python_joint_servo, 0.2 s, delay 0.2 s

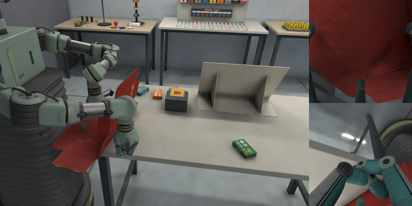R joints 87 30 -99 66 -110 93 14, 604 -212 826, -4 10 -99, -99 11 5, 90, tips 0 31 93, -14 -8 111, -97 56 128. L joints 78 15 -90 109 -138 111 53, 410 3 826, 0 0 -100, 100 -8 0, 142, tips 0 82 147, 71 -41 147, -71 -41 146. Torso joints 316. Base. Camera 808 -880 1469, -12 86 -50, 99 15 1
right.servo_j([1.511, 0.520, -1.724, 1.156, -1.928, 1.619, 0.250])
right.gripper.move(0.090)
right.move_thumb(0.000, 0.031, 0.093)
right.move_index(-0.014, -0.008, 0.111)
right.move_middle(-0.097, 0.056, 0.128)
left.servo_j([1.362, 0.263, -1.565, 1.899, -2.410, 1.939, 0.920])
left.gripper.move(0.142)
left.move_thumb(0.000, 0.082, 0.147)
left.move_index(0.071, -0.041, 0.147)
left.move_middle(-0.071, -0.041, 0.146)
torso.move(0.316)
base.move(0.000, 0.000, 0.000)

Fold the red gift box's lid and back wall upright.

right.gripper.move(0.091)
right.move_thumb(0.000, 0.028, 0.101)
right.move_index(-0.018, -0.011, 0.099)
right.move_middle(-0.100, 0.058, 0.124)
left.servo_j([1.359, 0.192, -1.566, 1.856, -2.416, 1.941, 0.946])
left.move_thumb(0.000, 0.081, 0.147)
left.move_index(0.071, -0.040, 0.147)
